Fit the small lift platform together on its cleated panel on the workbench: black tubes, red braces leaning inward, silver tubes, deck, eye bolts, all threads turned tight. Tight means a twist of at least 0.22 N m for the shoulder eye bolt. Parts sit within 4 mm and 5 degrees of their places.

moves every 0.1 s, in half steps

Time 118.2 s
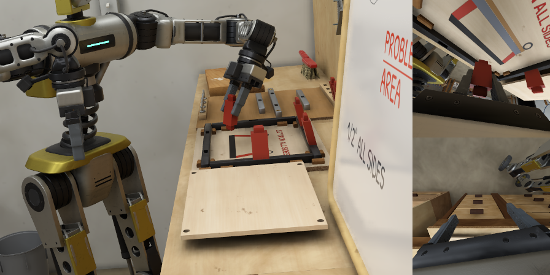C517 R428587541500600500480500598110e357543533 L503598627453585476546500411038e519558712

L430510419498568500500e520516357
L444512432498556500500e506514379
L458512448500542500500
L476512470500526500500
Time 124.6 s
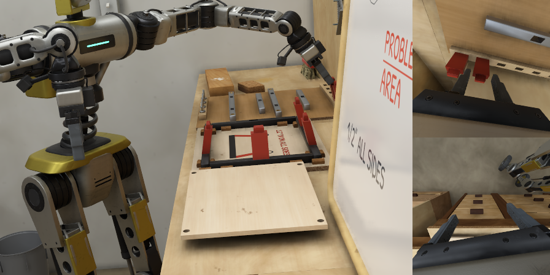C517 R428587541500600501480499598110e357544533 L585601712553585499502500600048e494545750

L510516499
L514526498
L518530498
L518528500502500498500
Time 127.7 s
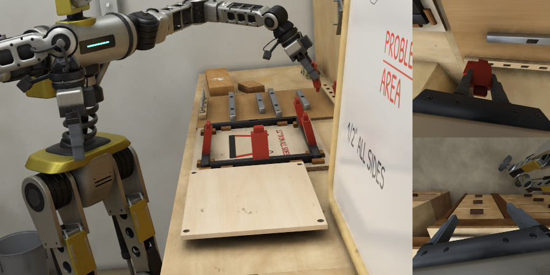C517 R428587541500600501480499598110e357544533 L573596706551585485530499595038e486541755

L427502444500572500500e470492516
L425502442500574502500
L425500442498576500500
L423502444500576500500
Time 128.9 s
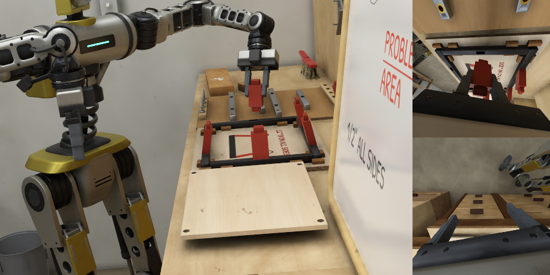C517 R428587541500600501480499598110e357544533 L523599672479585451592500460038e488544754

L423502457500574500500
L425502458500574500500
L425500460500574500500
L427500460500572500500
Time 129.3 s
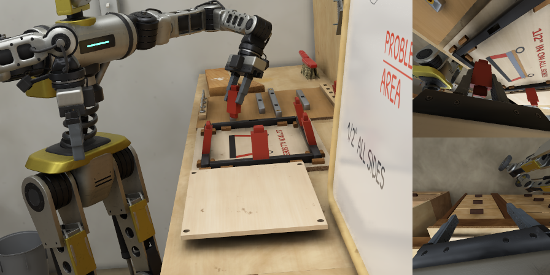C517 R428587541500600500480500598110e357544533 L506599663457585470556500417038e500548745

L431504462500570500500
L436506465500568502500e556518427
L446508470500556502500
L461510478500542500500
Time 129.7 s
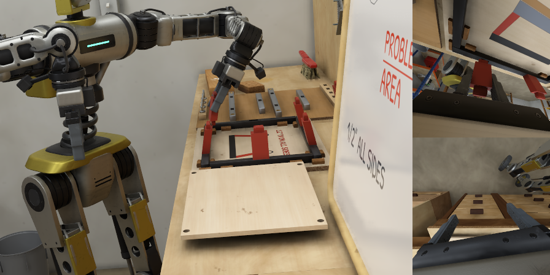C517 R428587541500600500480500598110e357543533 L492601655447585495510500401038e512553729

L477512489500524500500
L489510495498512500500
L496504498
hold
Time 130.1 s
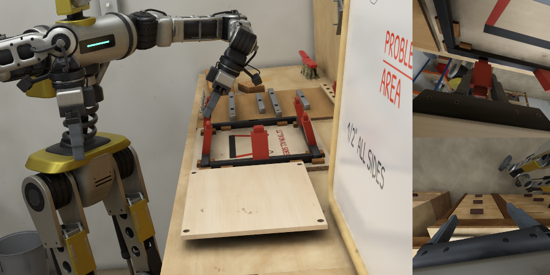C517 R428587541500600501480499598110e357544533 L489603653447585501497500400038e514555725

hold
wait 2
L502500500
L502502500502500502500
L500506500
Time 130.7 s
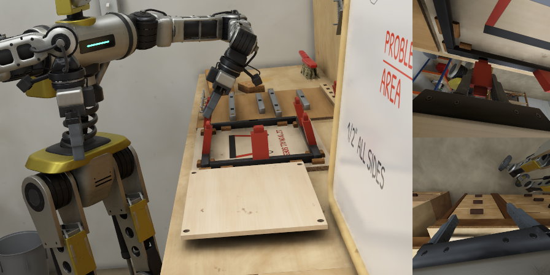C517 R428587541500600501480499598110e357544533 L489604653447585501498500400038e514555725

L500508500
L500510500
L500514500
L500516500
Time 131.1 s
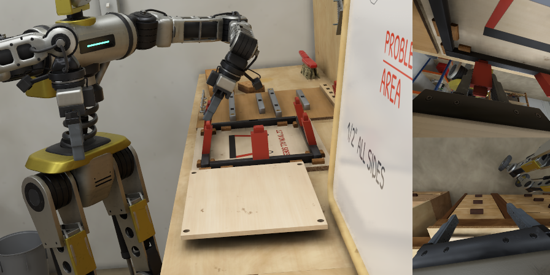C517 R428587541500600501480499598110e357544533 L489606653447585502498501400038e514556724

L500514500
L500510500
L500504500
hold
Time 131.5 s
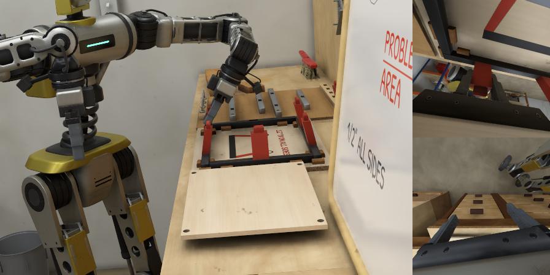C517 R428587541500600501480499598110e357543533 L489609653447585502498500400038e514557724

hold
L500498500
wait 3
L500500500500500500513
hold
hold
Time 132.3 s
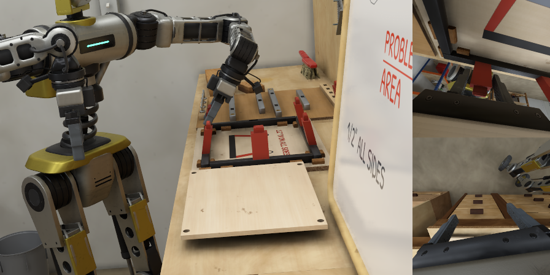C517 R428587541500600501480499598110e357544533 L489609653447585502498500400051e514557724

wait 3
L502496500
L506488499
L510476499
L514466500
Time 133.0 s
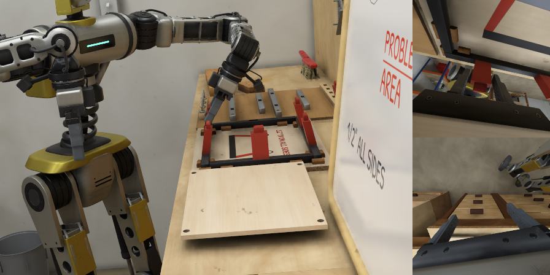C517 R428587541500600501480499598110e357544533 L490606653447585502498500400051e514556724

L523458505500500496500
L536458512499500488500
L555468524499500478500
L579480535500500466500
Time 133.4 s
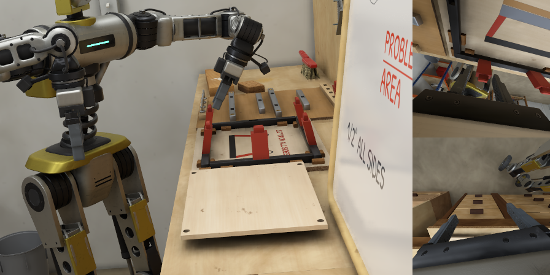C517 R428587541500600501480499598110e357544533 L498598656455589501498500400051e513553727

L602496549499500454500
L617506559500500446497
L624510562500500444500
L626510562499500442500
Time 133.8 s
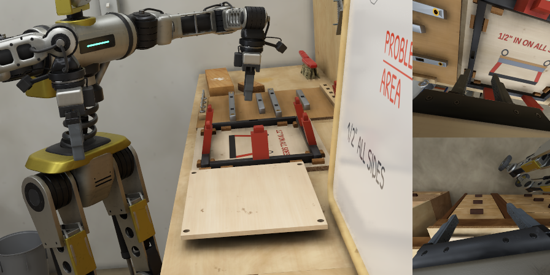C517 R428587541500600501480499598110e357544533 L522598668490600500498500400048e507549737

L628508564499500440500
L628506564499500440500
L628506564499502442500
L626506564499502442500
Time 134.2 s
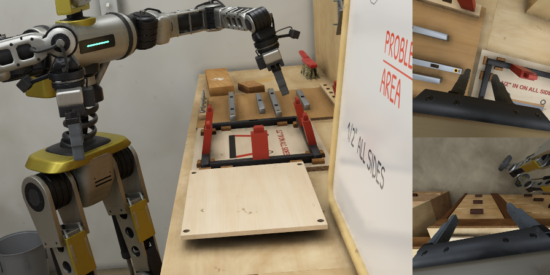C517 R428587541500600501480499598110e357544533 L550599682533594500498500400048e499547746

L624504562499500442500
L619502557500500444500
L602504547499502454500
L579508535498502464500
